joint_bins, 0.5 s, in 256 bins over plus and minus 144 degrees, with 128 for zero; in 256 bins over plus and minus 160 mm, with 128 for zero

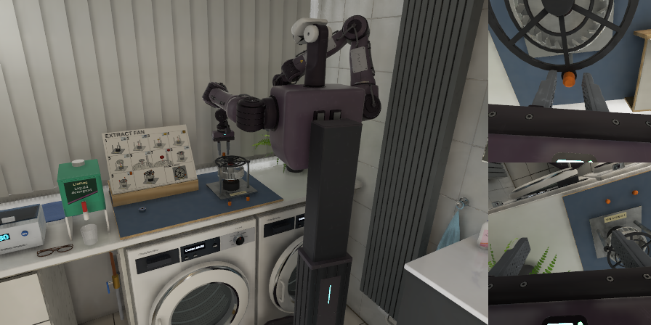R joints 160 5 -132 118 -28 48 -156, 376 -10 378, 0 0 -100, 0 100 0, 110. L joints 98 16 -121 49 -72 24 124, 639 202 192, 0 0 -100, 2 100 0, 34. Torso joints 903. Base. Camera -973 553 739, 90 -26 -34, -28 -96 0

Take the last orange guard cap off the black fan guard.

128 128 128 128 128 128 128 255 128 127 128 127 128 128 128 0 128 128 128 128
